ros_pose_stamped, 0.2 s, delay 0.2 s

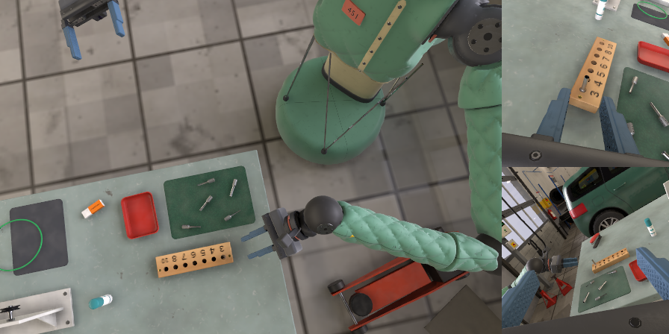R 635 -431 327, 57 82 -7, 75 -56 -35, 110. L 781 97 106, 75 -44 -49, -50 -86 0, 34. Camera 783 105 1066, -17 -13 -98, -60 80 0
right_pose: {position: {x: 0.6353, y: -0.4310, z: 0.3267}, orientation: {x: -0.699, y: -0.216, z: -0.540, w: 0.416}}
right_gripper: {position: 0.1100}
left_pose: {position: {x: 0.7811, y: 0.0973, z: 0.1059}, orientation: {x: 0.834, y: -0.227, z: 0.486, w: 0.130}}
left_gripper: {position: 0.0342}

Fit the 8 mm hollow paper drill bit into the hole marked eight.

right_pose: {position: {x: 0.6351, y: -0.4310, z: 0.3268}, orientation: {x: -0.699, y: -0.217, z: -0.541, w: 0.415}}
left_pose: {position: {x: 0.8036, y: 0.0783, z: 0.0726}, orientation: {x: 0.836, y: -0.228, z: 0.481, w: 0.135}}
